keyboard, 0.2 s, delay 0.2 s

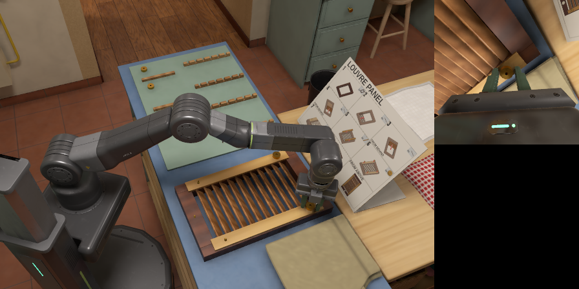R 288 1063 659, 0 100 -1, 97 0 -24, 33. Base. Camera 2001, 0 76 65, 100 0 0

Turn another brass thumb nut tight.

> q5 x33
